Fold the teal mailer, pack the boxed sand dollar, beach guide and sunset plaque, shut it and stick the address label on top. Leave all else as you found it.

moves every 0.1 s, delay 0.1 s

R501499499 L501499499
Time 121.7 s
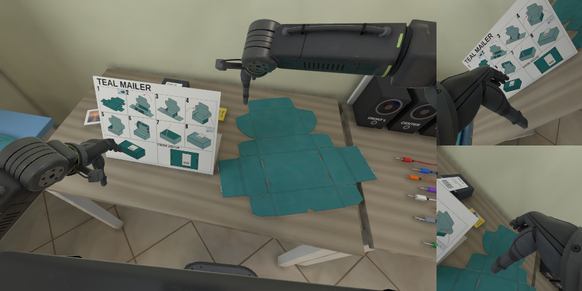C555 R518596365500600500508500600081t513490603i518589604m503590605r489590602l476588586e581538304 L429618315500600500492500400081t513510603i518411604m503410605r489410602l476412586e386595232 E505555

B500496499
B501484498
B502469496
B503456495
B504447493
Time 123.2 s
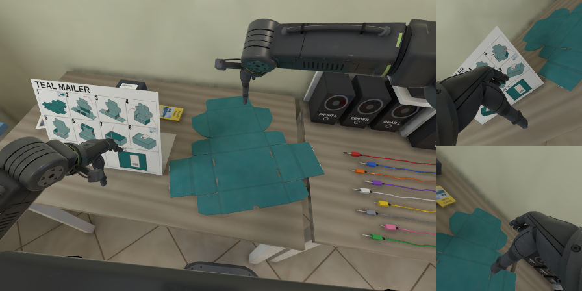C555 R518596365501600500508500600081t513490603i518589604m503590605r489590602l476588586e582538304 L429619316501600500492500400081t513510603i518411604m503410605r489410602l476412586e387595232 E505555

L514501505500500498500
L517504511500500495500
L522507516501500493500
L529509520501501490500e509513526
L537509523501501490500e511513533
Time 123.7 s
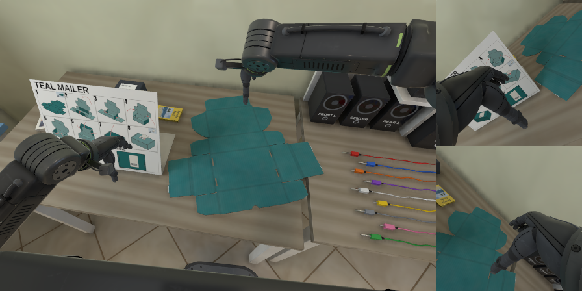C555 R518596365500600500508500600081t513490603i518589604m503590605r489590602l476588586e581538304 L435621320507600500492500400081t513510603i518411604m503410605r489410602l476412586e387597237 E505555

L545509526500502490500e512511540
L552508528500503490500e514509546
L557508529501505491500e516505551
L559507529501505493500e516501554
L558506528502506495500e517494557
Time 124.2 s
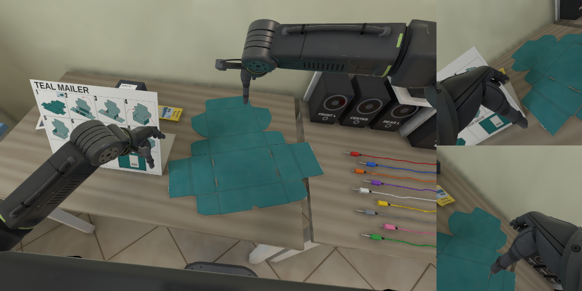C555 R518596365500600500508500600081t513490603i518589604m503590605r489590602l476588586e581538304 L457625333521598499488502401081t513510603i518411604m503410605r489410602l476412586e392602255 E505555

L556506527503506498500e517487558
L550506526503506502500e517479558
L542506526504506505500e517473556
L531506527506505508500e516467552
L519505529507504510500e514462547
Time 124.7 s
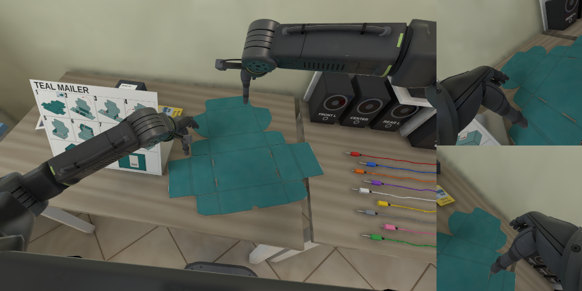C555 R518596365500600500508500600081t513490603i518589604m503590605r489590602l476588586e581538303 L479628346519598501479505402081t513510603i518411604m503410605r489410602l476412586e400596281 E505555

L509504530508502511500e512459542
L499501532509501512500e511458536
L490499532509499512500e509459529
L484496531509499512500e508462523
L481494528508498511500e506466517
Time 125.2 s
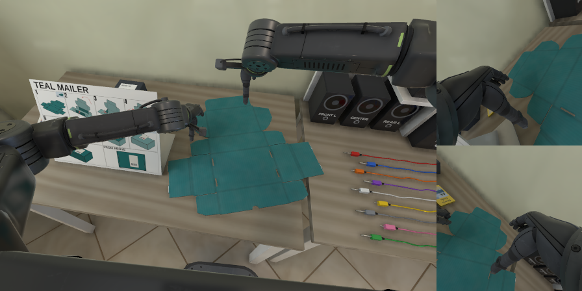C556 R517596365500600500508500600081t513490603i518589604m503590605r489590602l476588586e581538303 L479630360501599513475513404081t513510603i518411604m503410605r489410602l476412586e405578299 E505555

L481492524507498509500e504472512
L484492519506498507500e504478509
L489494512e503485506
L494497506502499503500e503492504
hold
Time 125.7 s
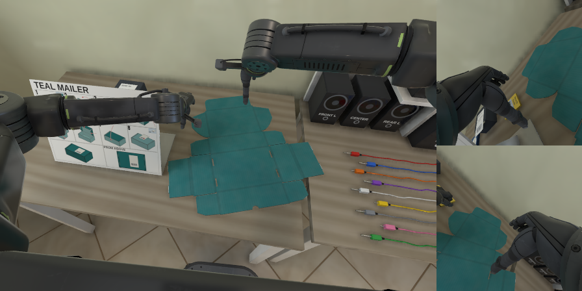C556 R517596365500600500508500600081t513490603i518589604m503590605r489590602l476588586e581538303 L472627370490597522475519405081t513510603i518411604m503410605r489410602l476412586e406566304 E505555

hold
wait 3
L501498498
hold
L501498498
hold
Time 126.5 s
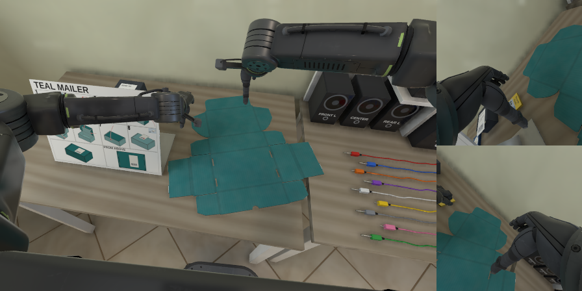C556 R518596365500600500508500600081t513490603i518589604m503590605r489590602l476588586e581538303 L471627370489597522476519405081t513510603i518411604m503410605r489410602l476412586e407565304 E505555

hold
R512507505494495503500
R525515511489490506500
R539524517487486507500
R547529521490483506500
R550531522494481503500
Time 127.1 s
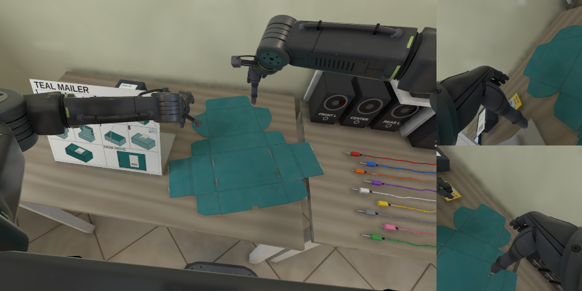C555 R524601368496599489498511599081t513490603i518589604m503590605r489590602l476588586e586542302 L472627370489597522476519405081t513510603i518411604m503410605r489410602l476412586e407565305 E505555

R549531521499480500500
R546530519504481497500
R544529517509482496500e510521493
R541527515513483496500e511518492
R538524513516484496500
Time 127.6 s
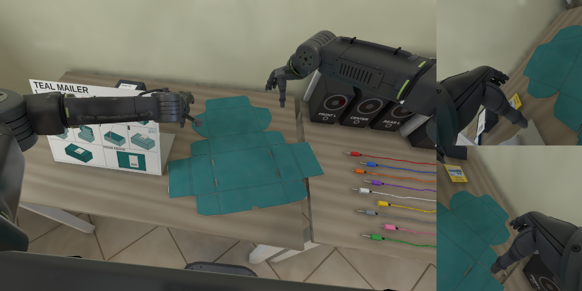C556 R545615378499599486469513594081t513490603i518589604m503590605r489590602l476588586e592554299 L472627370489597522476519405081t513510603i518411604m503410605r489410602l476412586e406565304 E505555

R533521511518486496500
R529519510519488497500
R524516508519489498500
R520514506518491499500
R514509502513494500500
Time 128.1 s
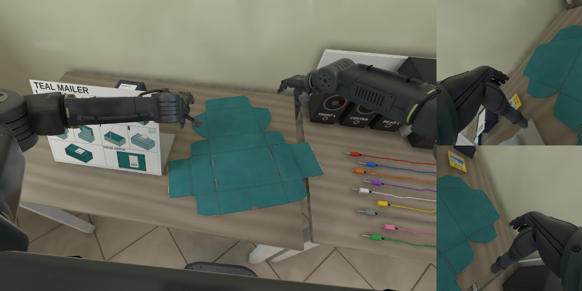C556 R560625385504599513449490586081t513490603i518589604m503590605r489590602l476588586e598562293 L471627370489597522476519405081t513510603i518411604m503410605r489410602l476412586e406565304 E505555

hold
R501500499
hold
hold
hold
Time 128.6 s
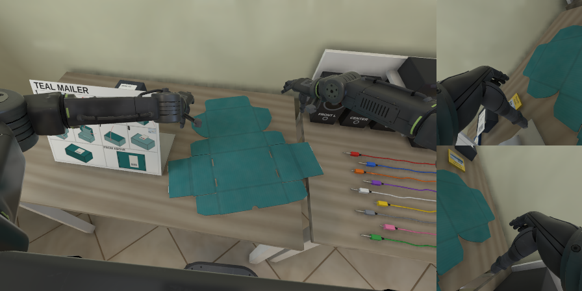C555 R564627387503597525445481581081t513490603i518589604m503590605r489590602l476588586e600565291 L471627370489597522476519405081t513510603i518411604m503410605r489410602l476412586e406565304 E505555

hold
R499498497
hold
R499498497
hold
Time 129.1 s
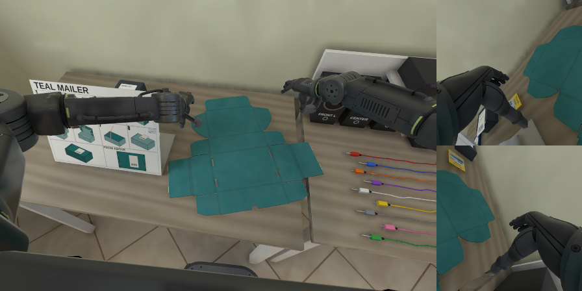C555 R564627386503597525445481581081t513490603i518589604m503590605r489590602l476588586e601565291 L471627370489597522476519405081t513510603i518411604m503410605r489410602l476412586e406565304 E505555

hold
hold
R499503498e498503502 L500503499e501505500
R499510498e498510502 L500511499e501512500
R499519498e498519502 L500520499e501520500
R499527498e497527502 L500527499e502526501
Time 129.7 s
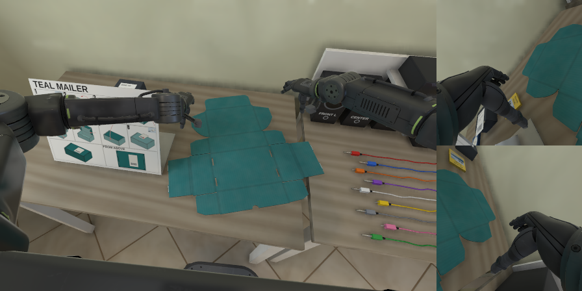C555 R564627386503597525445481581081t513490603i518589604m503590605r489590602l476588586e601564291 L471628370489597522476519405081t513510603i518411604m503410605r489410602l476412586e406565305 E505555

R500529499e497529502 L500529499e502528500
R500526499e498527501 L500526499e501526500
R500523499e498526501 L500523498e501525500
R499521498e499524501 L500522498e501523501
R499522498e499525501 L500522498e501524501
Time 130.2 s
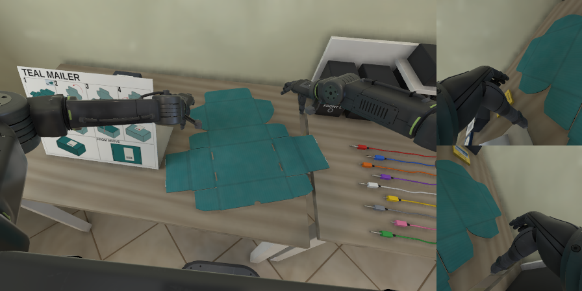C556 R564628386503597525445481581081t513490603i518589604m503590605r489590602l476588586e600564291 L472629370489597522476519405081t513510603i518411604m503410605r489410602l476412586e407565304 E505555

R499520498e500524501 L500520499e500523501
R500513499e500518501 L499513499e500517500
Re499510501
R499500498 L499501499
L500500499
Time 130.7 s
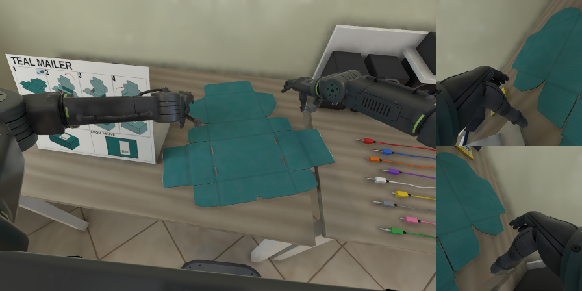C556 R564626386503597525445481581081t513490603i518589604m503590605r489590602l476588586e601564291 L471627370489597522476519405081t513510603i518411604m503410605r489410602l476412586e406565304 E505555

hold
hold
hold
R499515499 L499515498
R499530498 L498529498501500500500
R499541498 L498540497
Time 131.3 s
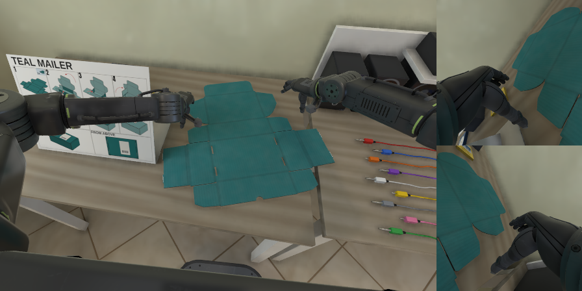C555 R564628386503597525445481581081t513490603i518589604m503590605r489590602l476588586e600565291 L471628370489597522476519405081t513510603i518411604m503410605r489410602l476412586e407566305 E505555

R499542497 L500540497e509521499
R497533494 L502533495e509516500
R497523490 L505522492
R496511483501501499500 L507512487
R497505476 L508505482500501499500
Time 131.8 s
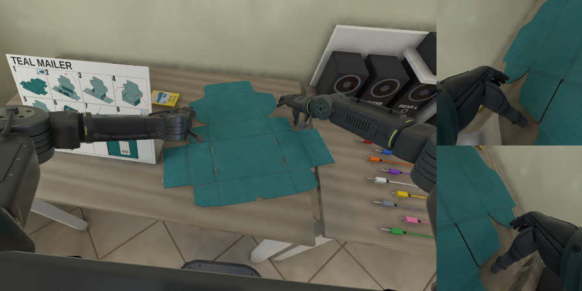C556 R563644385503597525445481581081t513490603i518589604m503590605r489590602l476588586e596574291 L472644369489597522476519405081t513510603i518411604m503410605r489410602l476412586e410574304 E505555

R499501468500502500500 L508501478500503499500
R501501463500503501500 L506501475500504500500
R503500460500504501500 L504501474500504500500
R503500460500505500500t504499500 L503500474500504500500t503501500
R501500460500505500500 L500500474500504500500t504501500
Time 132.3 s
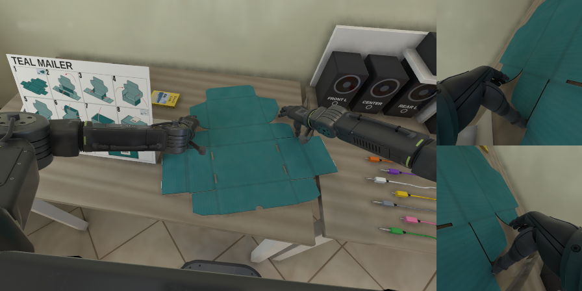C555 R563645372504597525448481583081t510490603i518589604m503590605r489590602l476588586e606576282 L475645360490597523472519406081t510510603i518411604m503410605r489410602l476412586e408576302 E505555

R499500461500505500500t505499500 L498500474501504500500t505501500e489499493
R498500460500505500500 L497500473500504500500t505501500
R497500460500505500500t504499500 L495501474500504500500
R495500461500504500500t504499500e512504475 L494501474500504500500t505501500
R492500461500504501500e510503477 L492501475500504499500
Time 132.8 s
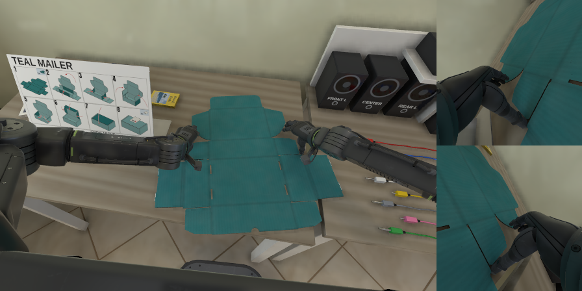C555 R563645355507597525454481587081t512489603i518589604m503590605r489590602l476588586e614580268 L475645349491597524466519408081t512510603i518411604m503410605r489410602l476412586e403576299 E505555

R489500462500504501500t504500500e507503481 L489501475500504499500
R486500463500505500500 L486501476500504500500t504501500
R485500463500505500500 L485501476500504500500
R484501463500505500500 L484501476500504500500t504501500
R484501463500504500500t505501501 L485501476500504500500
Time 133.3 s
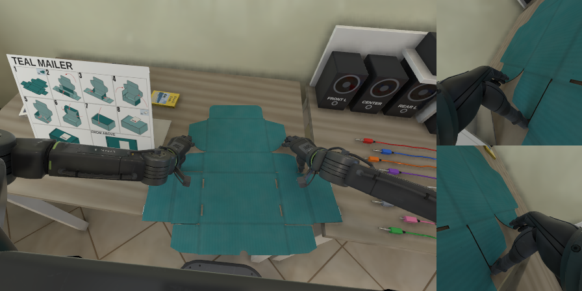C555 R559645338508597525460480590081t512488603i518589604m503590605r489590602l476588586e618582259 L470645338493597524460519411081t513511603i518411604m503410605r489410602l476412586e396575293 E505555

R484501463499504500500 L485501476500504500500
R485501465499504501500t506501501 L487501477500504500500e485495485
R487500468500504501500t506502501 L488501479501504499500t503500500e487495486
R491500478500503500500 L492501486
hold
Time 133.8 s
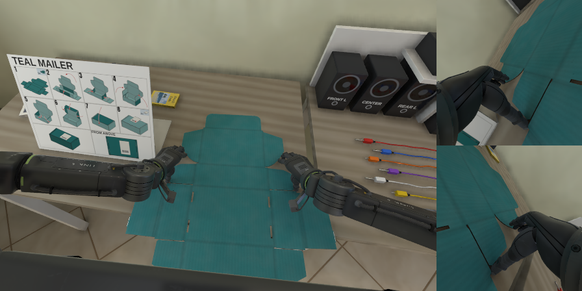C555 R553645323509597524465480592081t512489603i518589604m503590605r489590602l476588586e619585252 L464645328494597525454519413081t512511603i518411604m503410605r489410602l476412586e389573286 E505555

Rt506501501 L498501497500500500500
Lt505500500
hold
R499499499 L499500499
R503493501t506502501 L497494503t505500500
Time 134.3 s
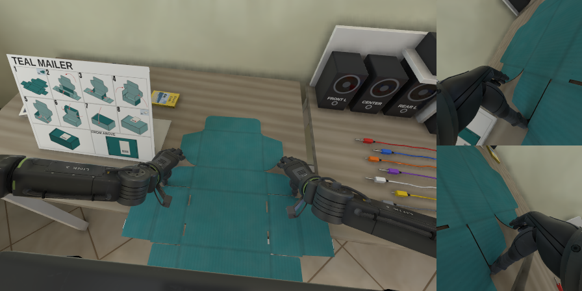C555 R552645320510597524466481592081t513489603i518589604m503590605r489590602l476588586e618585251 L463645327495597525453519414081t512511603i518411604m503410605r489410602l476412586e387573284 E505555

R506485505 L494486507
R508476509 L494475511
R507470511t498500500 L496469512t499499500
R506470511t495499500 L497469512t497500500
R504475509 L498475510t496500500
